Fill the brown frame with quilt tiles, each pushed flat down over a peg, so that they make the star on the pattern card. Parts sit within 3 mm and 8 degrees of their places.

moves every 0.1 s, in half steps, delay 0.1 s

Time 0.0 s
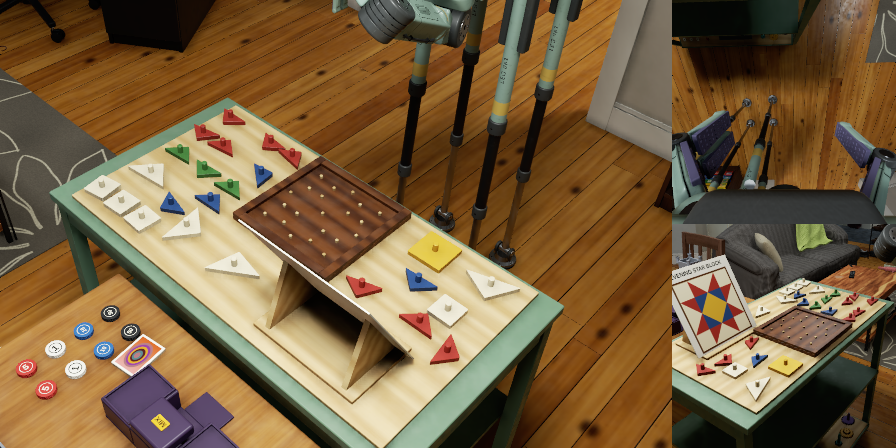C544 R496747713500600500429500570120e532713635

hold
B504501500
B514504501
B527508502
B540512503
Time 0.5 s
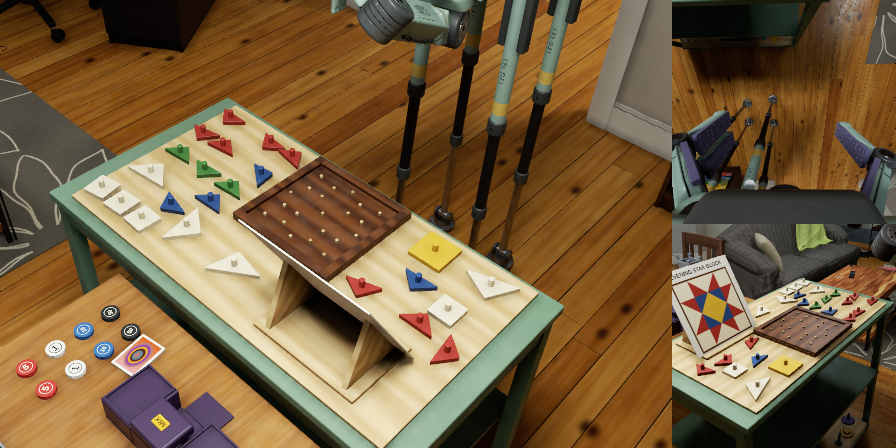C544 R495747710500600500429500570120e531713633

B551514504
B557516505
B560517505
B558517505
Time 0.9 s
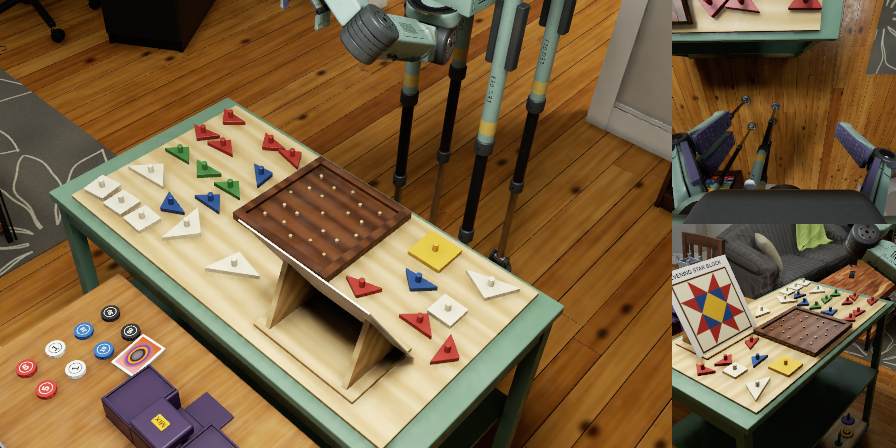C544 R482747685500600500428500569120e519713607

B554516504
B547514504
B537510503
B524506502
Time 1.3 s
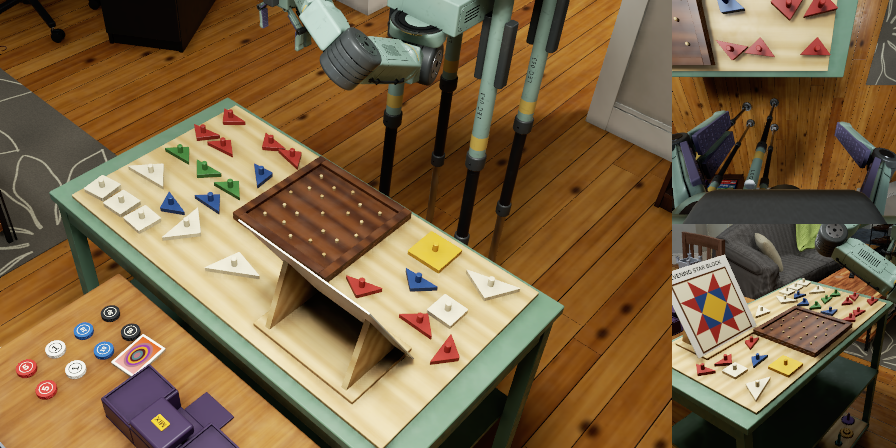C544 R473747664500600500427500568120e511713587

B510503501
hold
hold
hold
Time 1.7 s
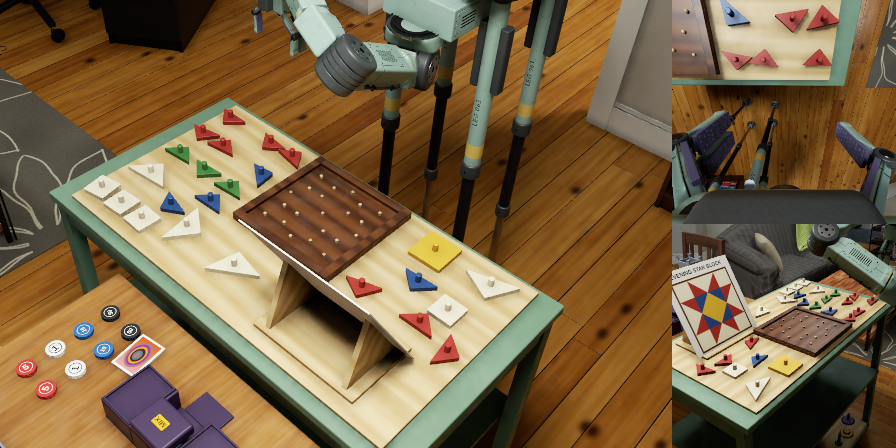C544 R472747662500600500427500568120e510713584

hold
hold
hold
R482520501500488500460
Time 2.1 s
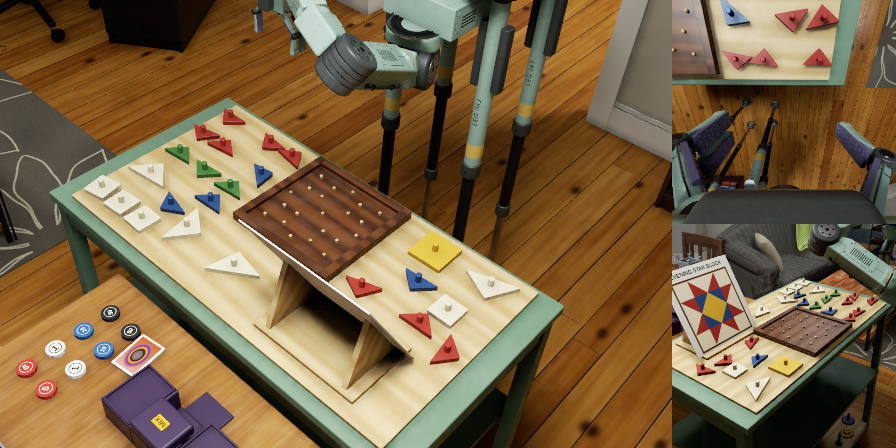C544 R472747662500600500427500568120e510713585

R462544500500476500460
R447558500500470500460
R443562501500466500460
R441566501500464502460e468526505
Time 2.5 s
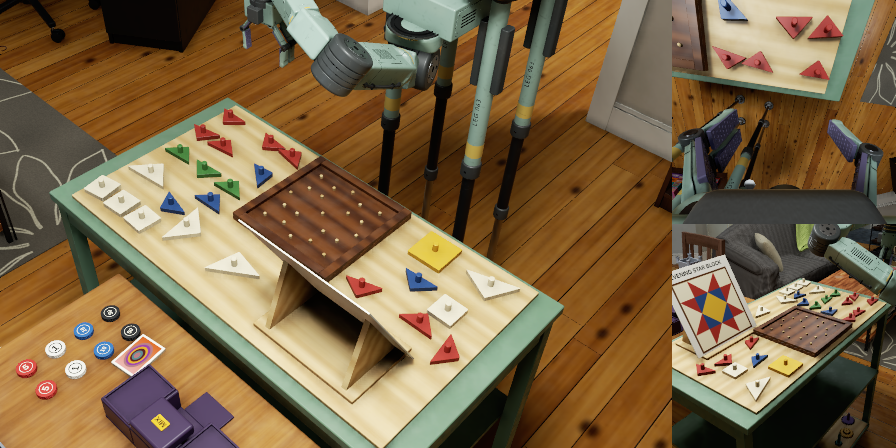C544 R463757662501600500416501554103e508714585

R441566501500464502460e460544502
R441570501500464502460e462540506
R441570501500464502460
R443570501500466502460
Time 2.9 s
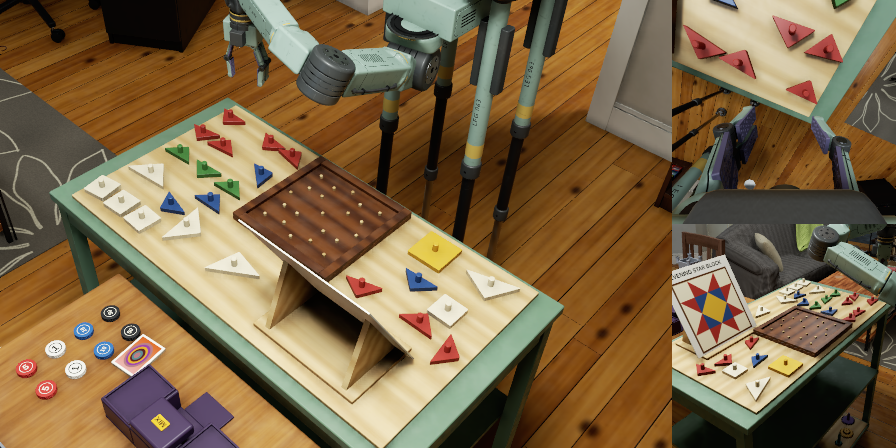C544 R449773662501600500404501527061e498721587

R448568502500468502463
R462554502500476502500
R476540500500484502500
R488520500
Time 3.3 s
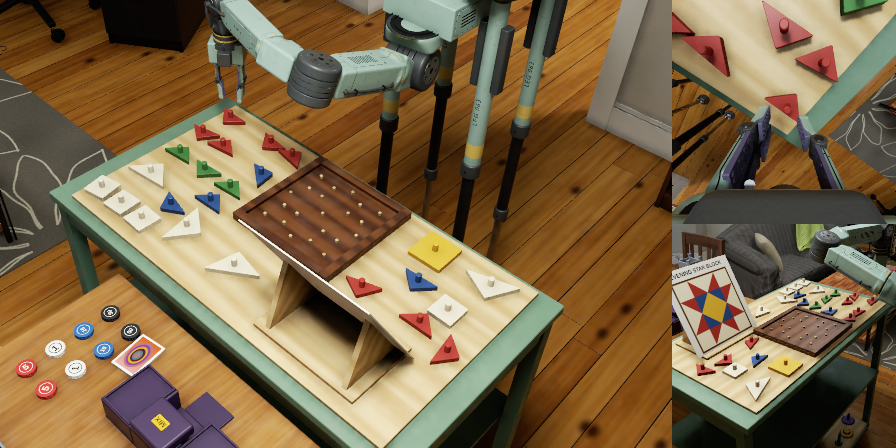C544 R441784663501600500401501510030e494725589

hold
hold
hold
hold
R500518500
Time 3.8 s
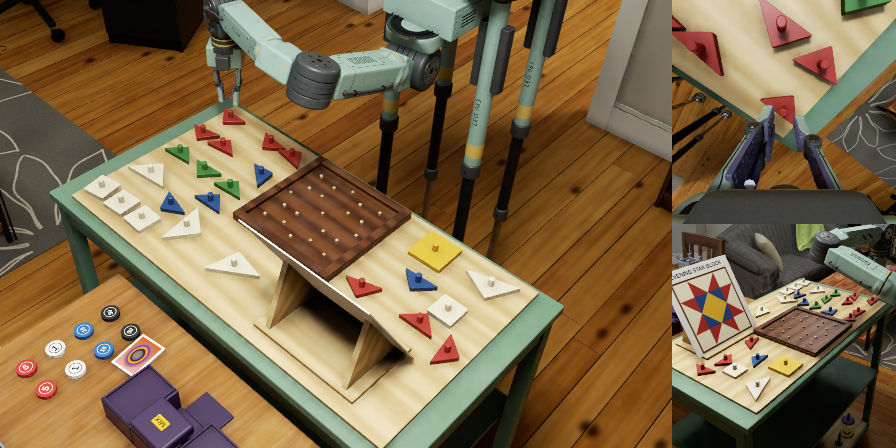C544 R440786662500600500400500509024e494726589

R500534502
R500544502
R502542500
R502532500
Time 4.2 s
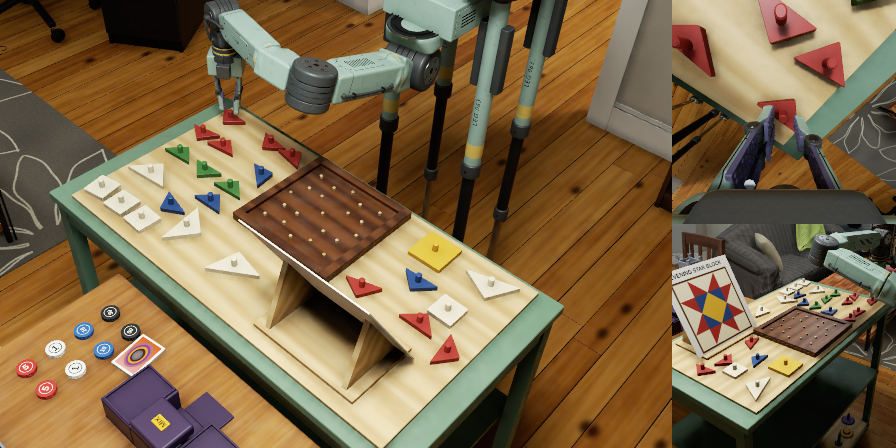C544 R440794663500600500400500509024e493729589

R500520500
R500510500
hold
hold
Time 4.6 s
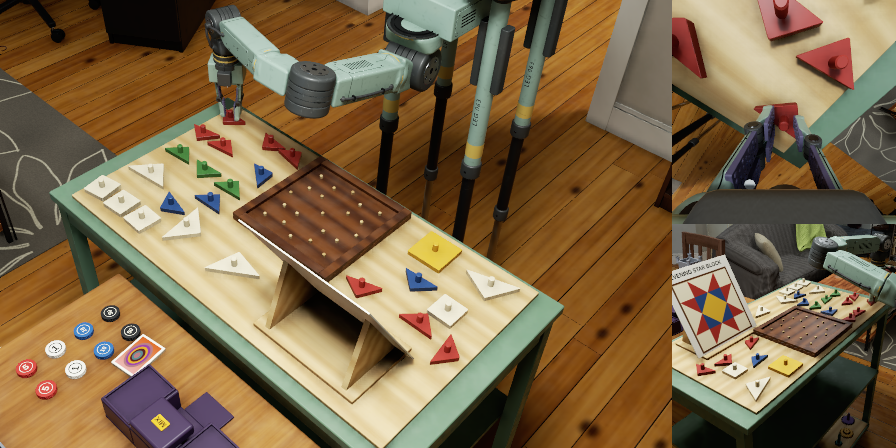C544 R441797663500600500400500509024e492731589

hold
R500500500500500500483
hold
hold
hold
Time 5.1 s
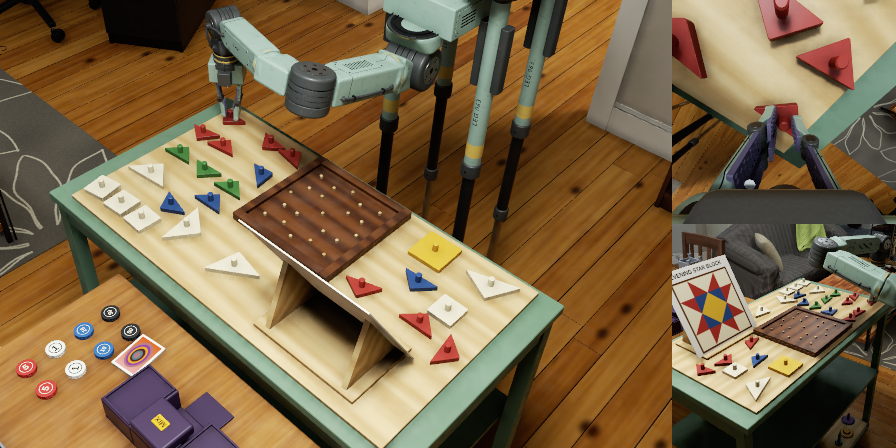C544 R441797663500600500400500509012e492731589

hold
hold
hold
R500500500500500500490
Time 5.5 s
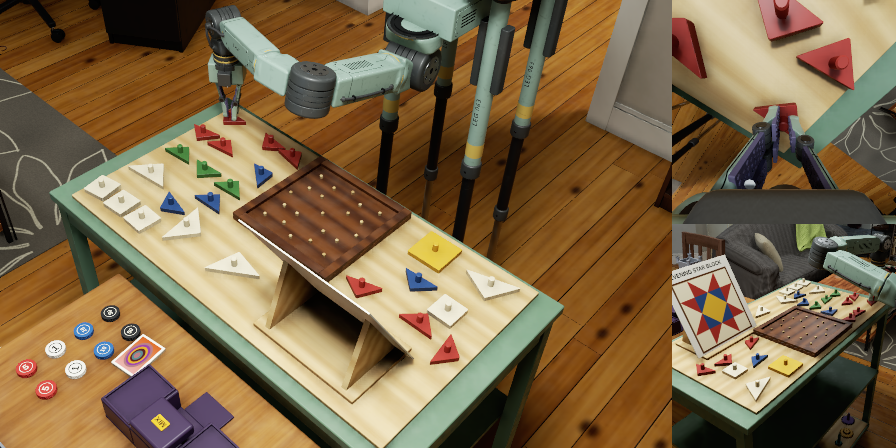C544 R441797663500600500400500509011e492731589

R500484500
R500454500
R508430489500502500500
R526420472500508498500
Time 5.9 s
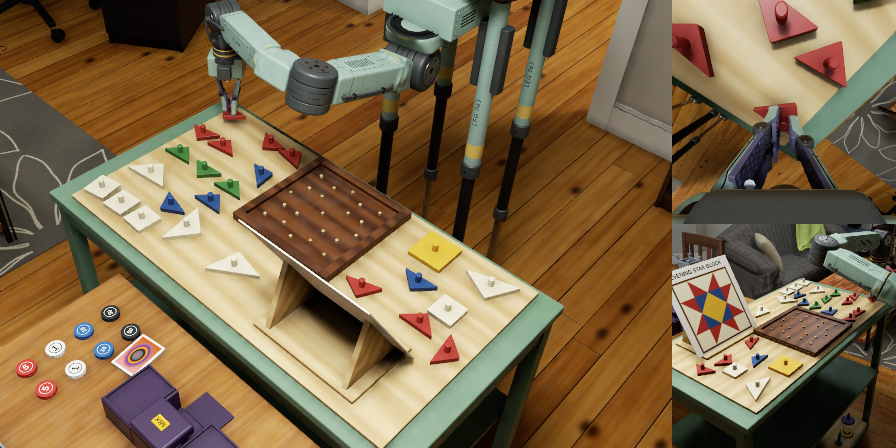C544 R441789662499600500400499509010e494727588

R547434452500516498500
R563458435500522500500
R571480424500524498500
R574494419500524498500
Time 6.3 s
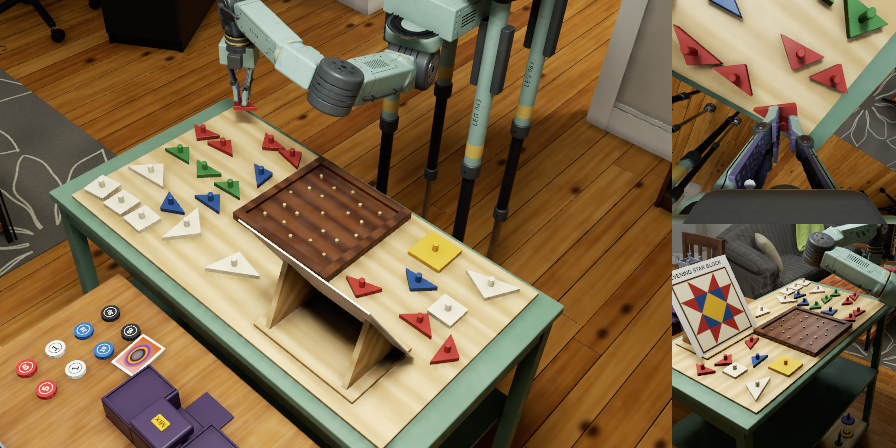C544 R453778649499600500403499523010e510725578

R575500421500524498500
R577502421500526498500
R575502423500526498500
R577502421500526498500e615520474
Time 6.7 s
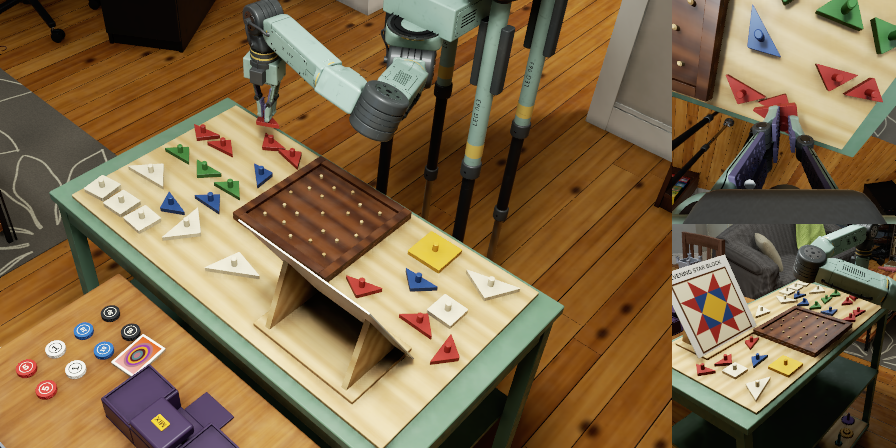C544 R469778632499600500409499541010e532732568

R575502421500524498500e623506485
R575500421498524498500e629496496
R576502419498526498500e632502505
R575502421500526498500e628504516
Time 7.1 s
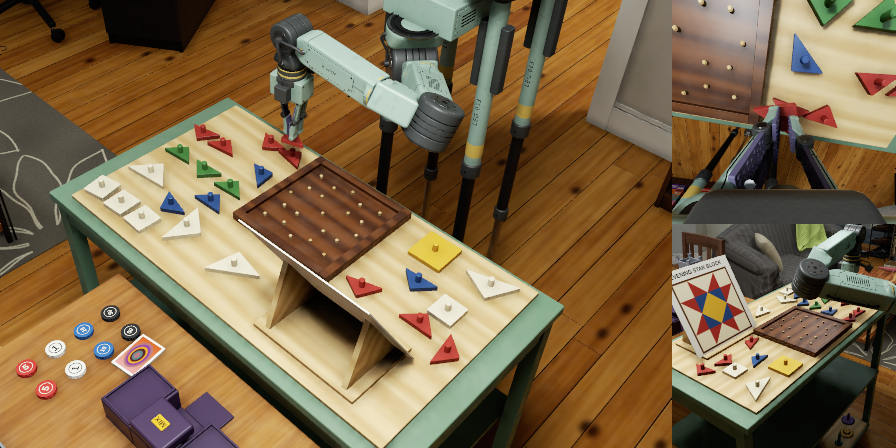C544 R485778615499600500418499557010e560733566

R575502421500526498500e625506525
R575504421500524498500e623502535
R569516426500522498500e607508538
R557532438498520498500e582526530
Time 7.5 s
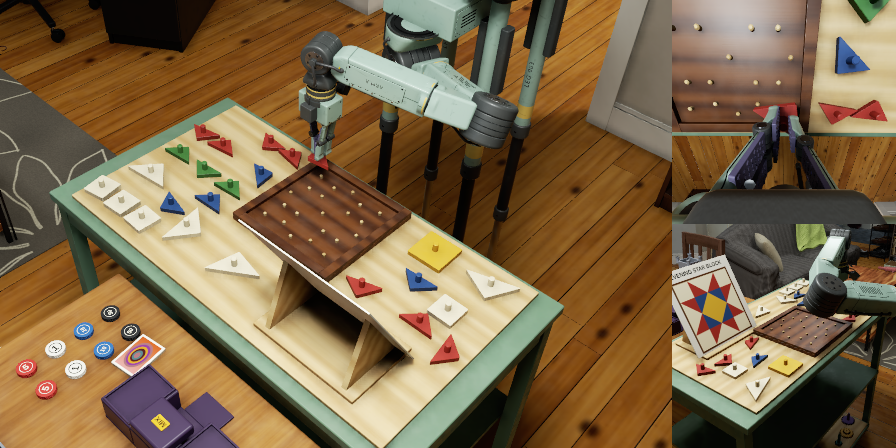C544 R501780599500600501429499571010e587735573

R538544460498514498500
R518546483
R503534495
R498516500
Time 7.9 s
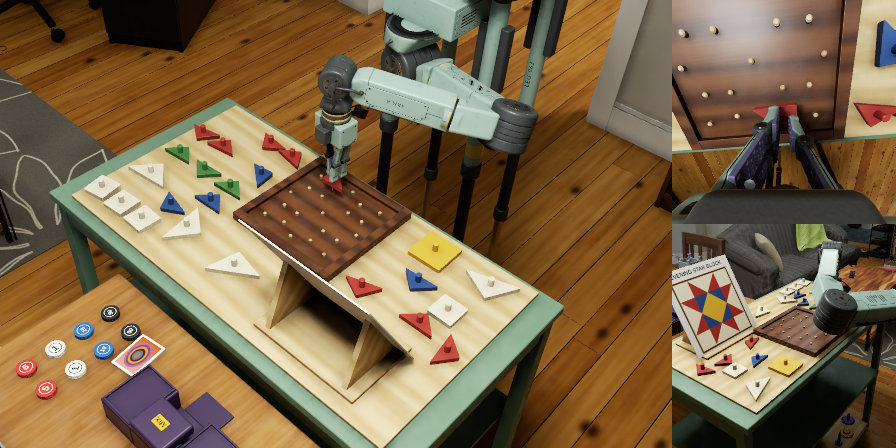C544 R506789593500600500434500575010e593741575

hold
hold
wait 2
R500502500500502500500
R500504502
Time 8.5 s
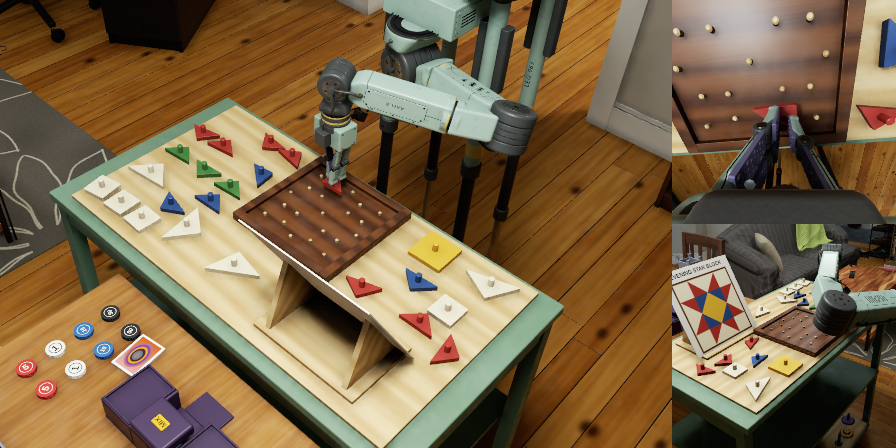C544 R506789593500600500434500575010e593742575

R501504504500504500500
R501504504500506500500
R502506502
R502510502
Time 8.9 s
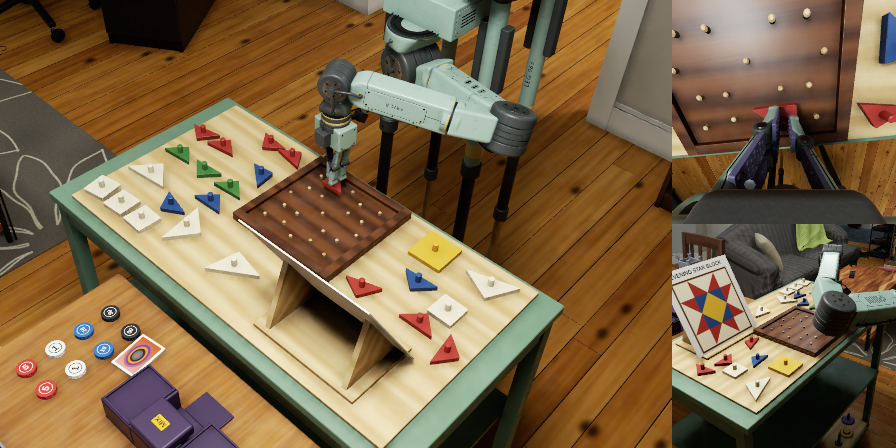C544 R506790594500600500437500577010e593742575

R500512500
R500512500
R500510500
R500510500
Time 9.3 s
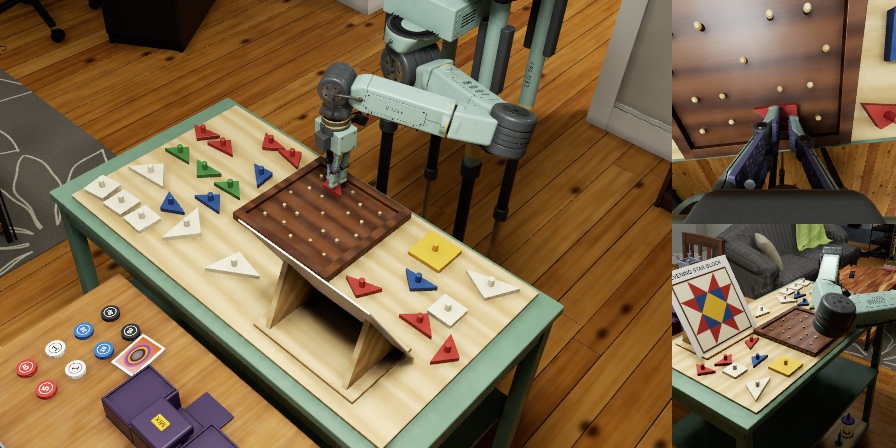C544 R506792594500600500437500577010e594744575

R500510500
R500508500
R500506500
hold
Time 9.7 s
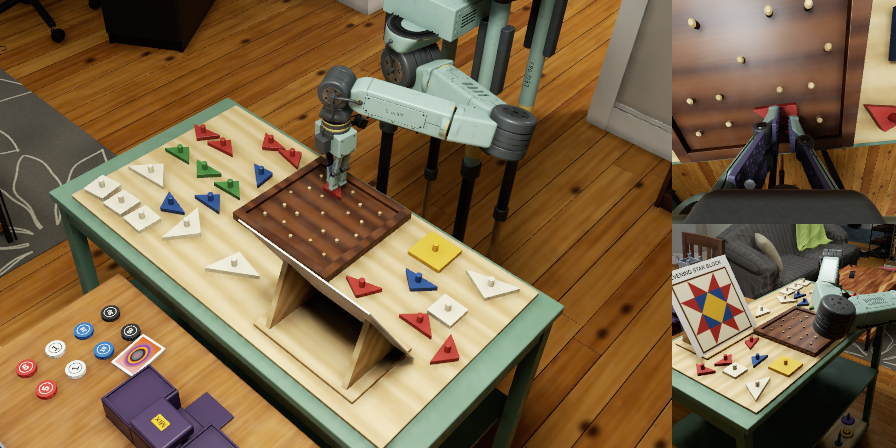C544 R506794594500600500437500577010e594745575

R500504500500500500500
hold
hold
R500500500
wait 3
R500500500500500500514
hold
hold
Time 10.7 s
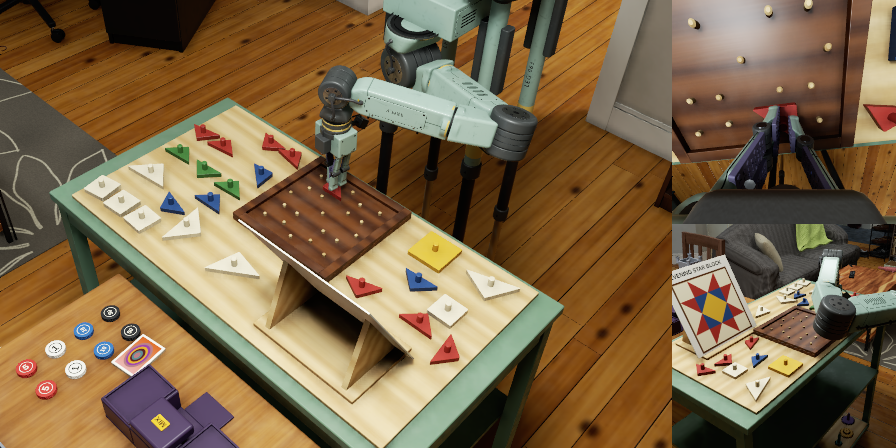C544 R506794594500600500437500577011e594745575

hold
hold
hold
R500490500
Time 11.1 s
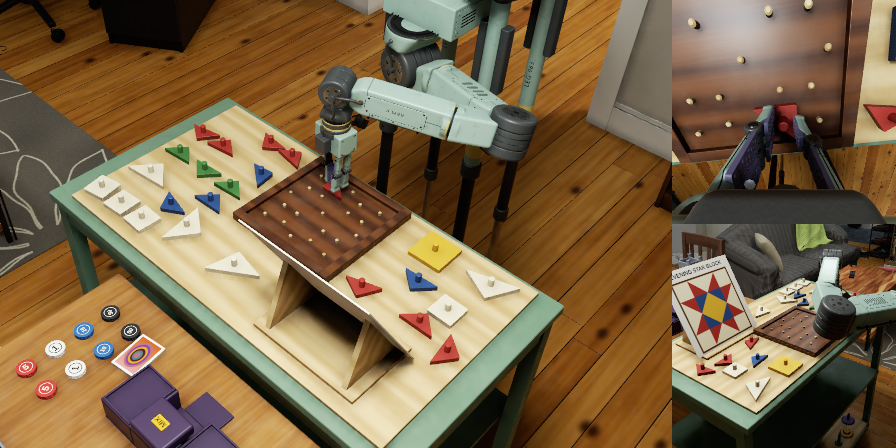C544 R506794594500600500437500577024e594745575

R498468502
R490452512500494500500
R471452535500482500500
R454462556500472500500
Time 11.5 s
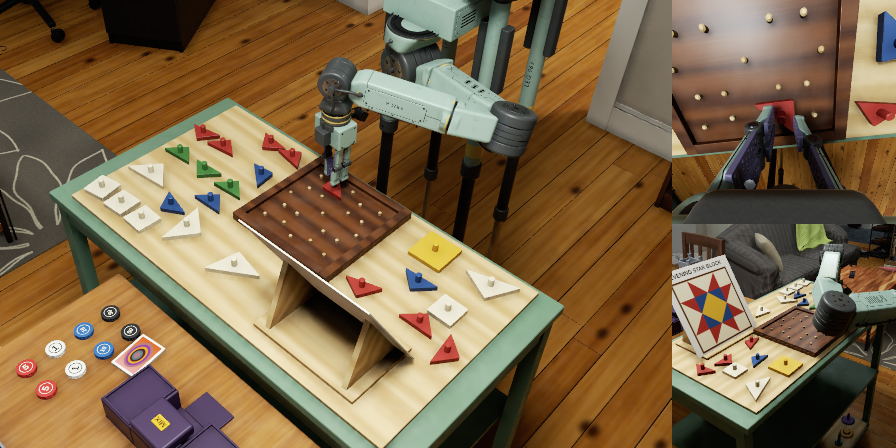C544 R505786596500600500434500575024e590738574

R448480565500468500500
R444492568502466500500
R444498570502464500500
R444502568500466500500e412444496
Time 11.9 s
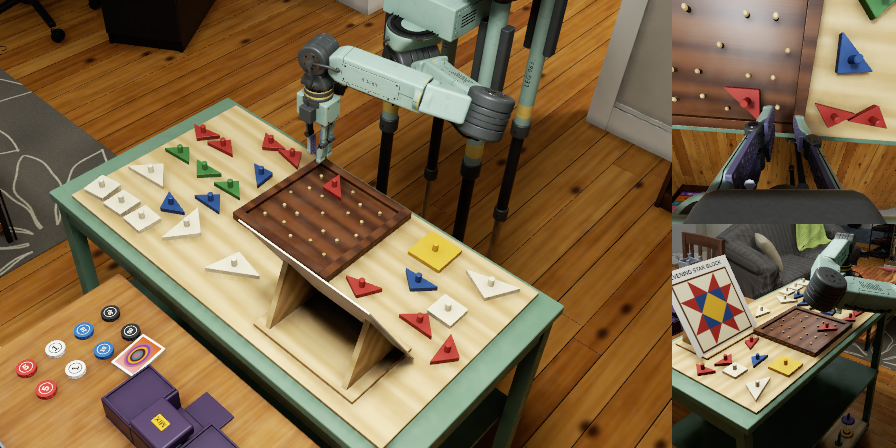C544 R493782610501600500418501557024e571726570

R448508565500468502500e412470494
R454512556502472502500e415502489
R467518538502480502500e440510491
R481518521500488502500e465504497
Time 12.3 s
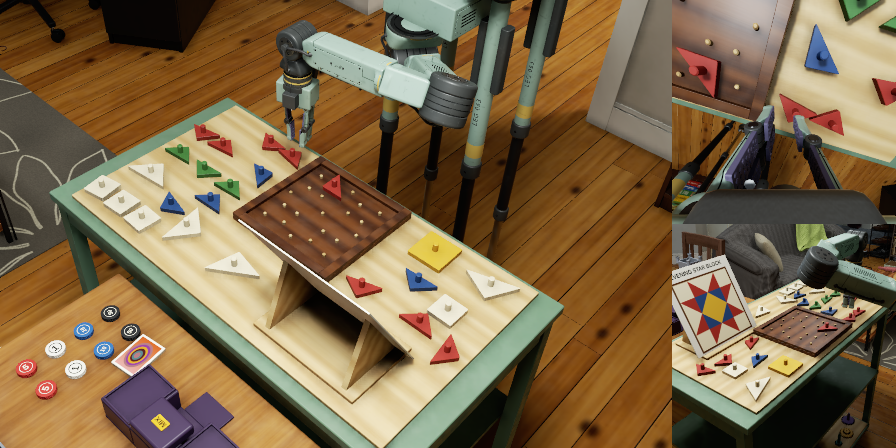C544 R483784623501600500407501538024e554723569

R493510509
hold
R500500500502500500500
hold
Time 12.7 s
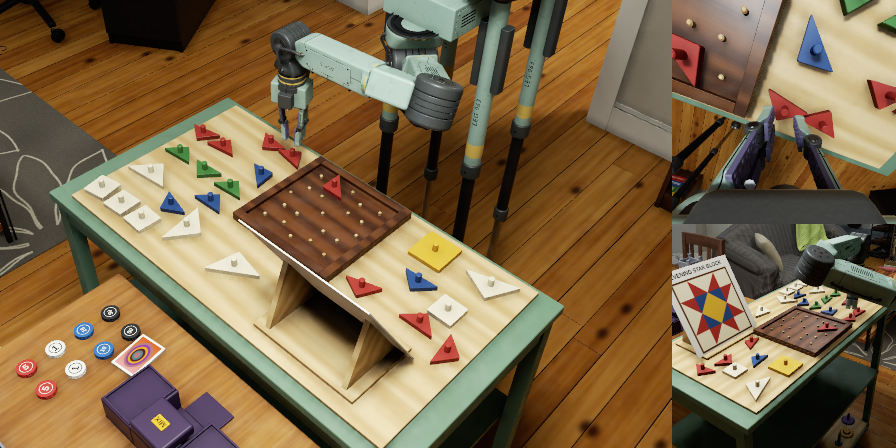C544 R481786625500600500406500534024e553723569

hold
R498518500
R498536502
R498544502
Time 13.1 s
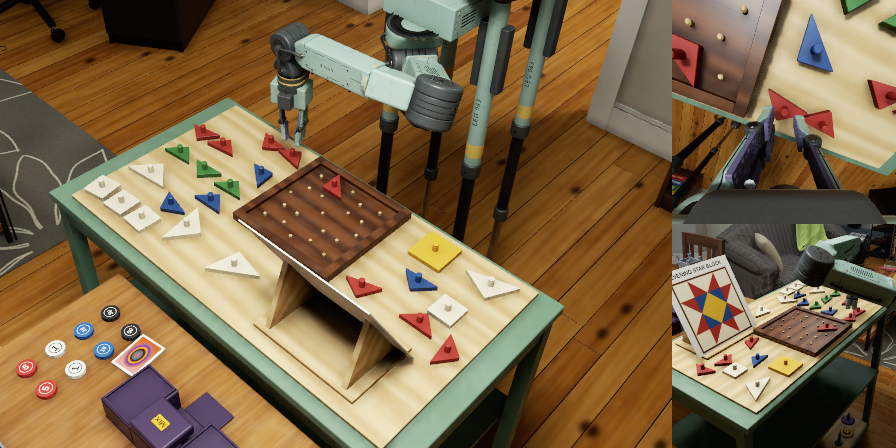C544 R481788625500600500406500534024e552724568

R498542502
R498532500
R500522500
hold
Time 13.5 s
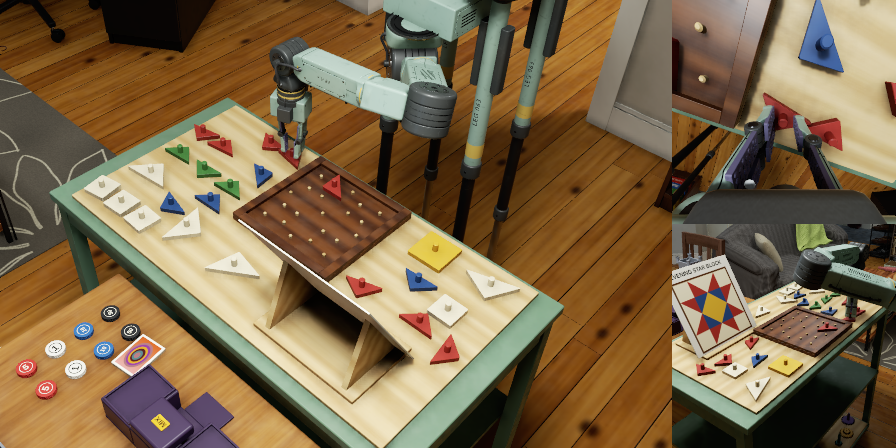C544 R481796625501600500406500534024e550727568

R500502500
R500500500
hold
R500500500500500500483
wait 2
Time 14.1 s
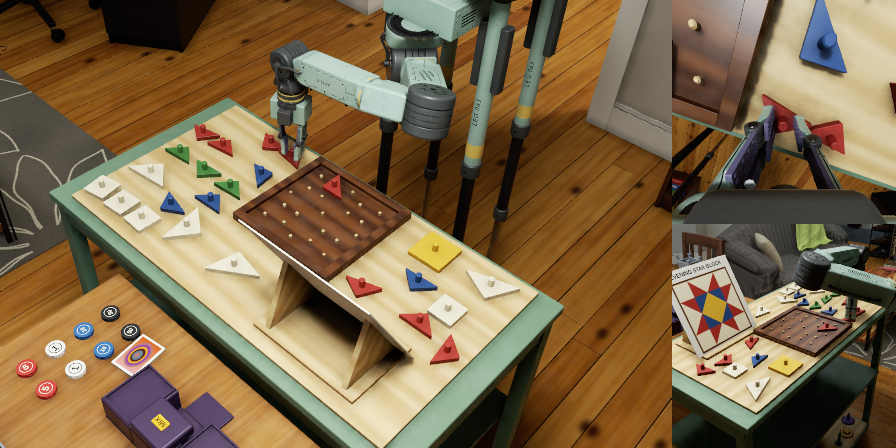C544 R481797625500600500406500534023e550727567

hold
hold
hold
hold
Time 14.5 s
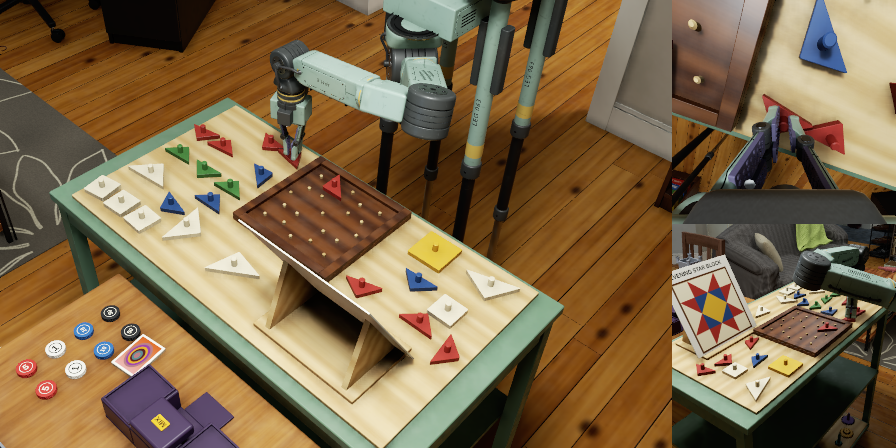C544 R481797625500600500406500534011e550727567

hold
R500496500
R500470500
R501442496500502500500
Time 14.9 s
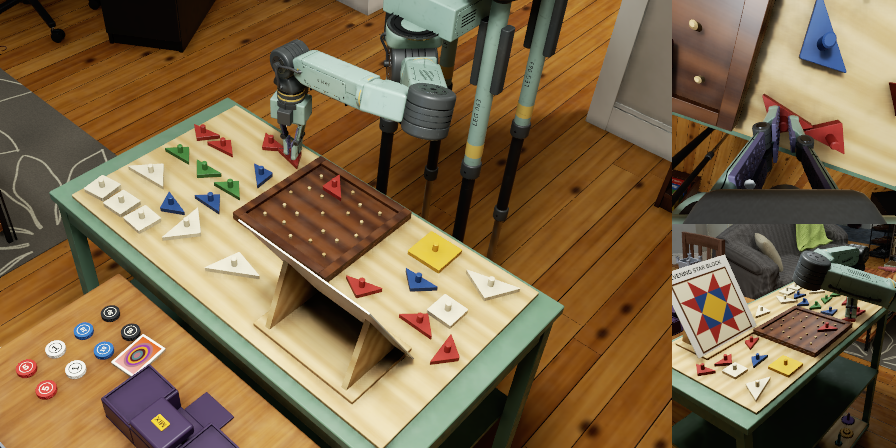C544 R481795625500600500406500534010e551726568

R507426481500510500500
R514426463500520500500
R520446446500530500500
R521470438500534498500
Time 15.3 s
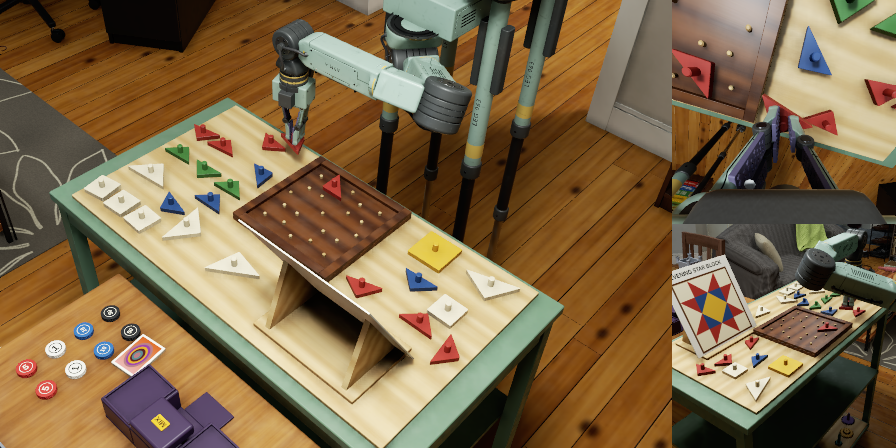C544 R484780618499600500412499547010e559726569

R522488434500536498500
R524498431498538498500
R524504433498538500500e551526504
R524510435500536500500e555504514
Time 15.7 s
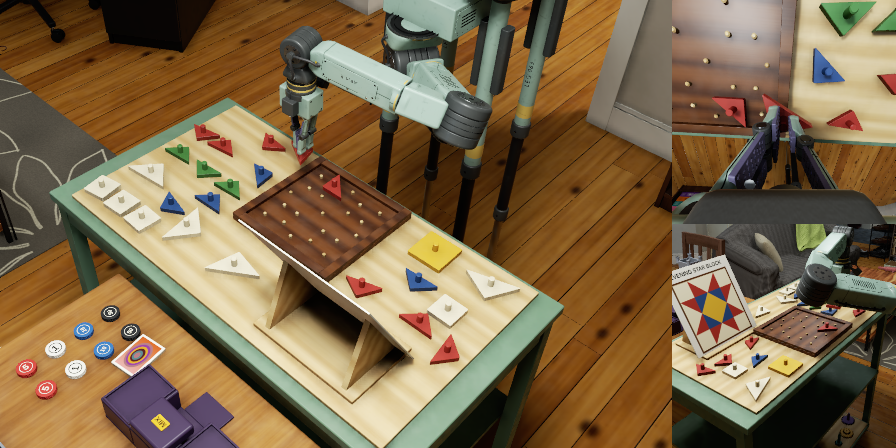C544 R488779604500600500427500569010e570733568

R521524440500532500500e548512511
R518538449498528500500e537530504
R509544470
R503540491498506500500
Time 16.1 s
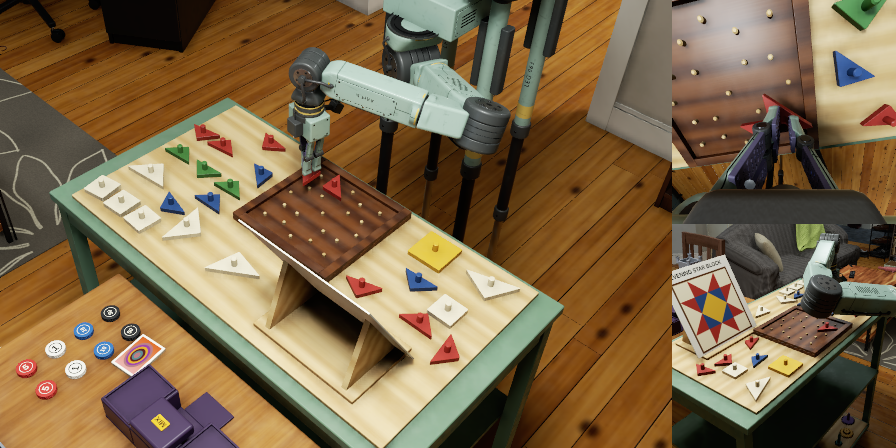C544 R492786593500600500442499581010e578738569

R500524502
R500508502500500500500
hold
hold
hold
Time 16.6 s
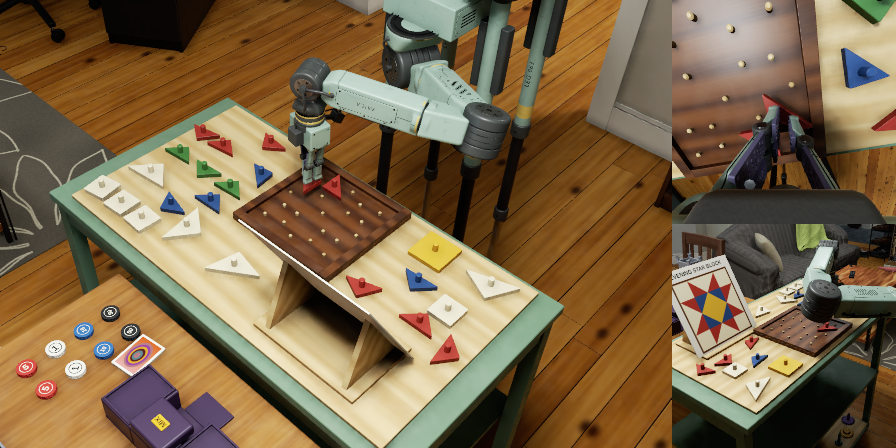C544 R492789594500600500442500582010e578739569

R500502500
R500504500500498500500
R500508500500496500500
R502510500
R502512500
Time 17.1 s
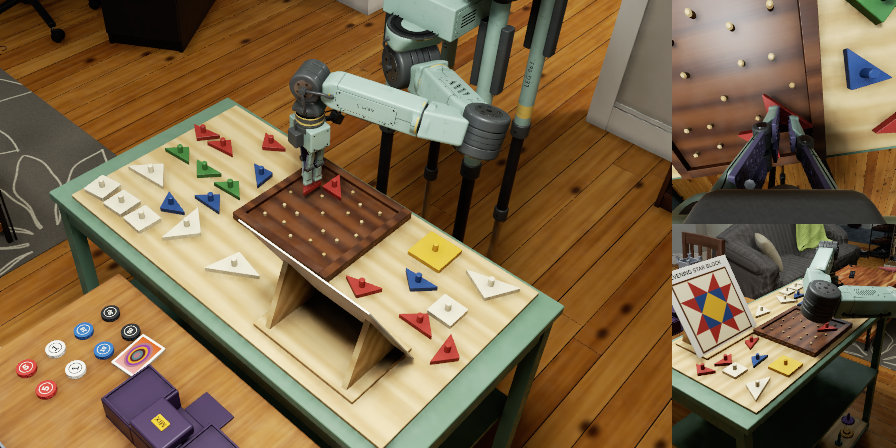C544 R492791594500600500441500581010e579740569

R500512500
R500510500
R500510500
R500510500
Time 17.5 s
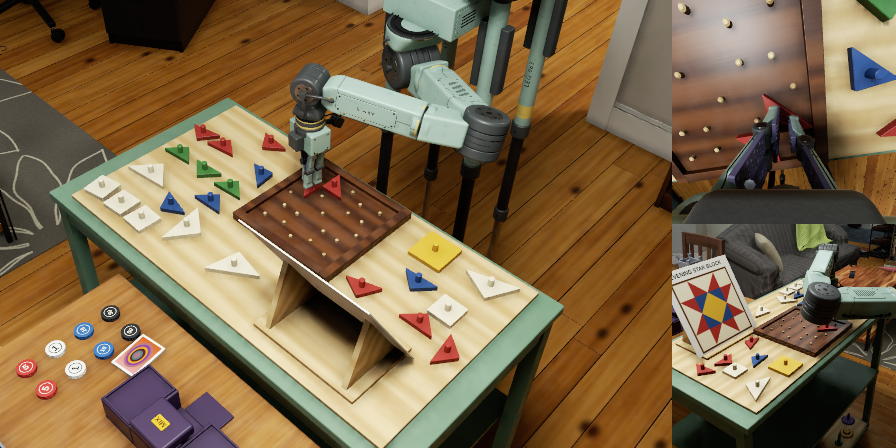C544 R492793594500600500441500581010e579741569

R500508500
R500504500
hold
hold
R500500500
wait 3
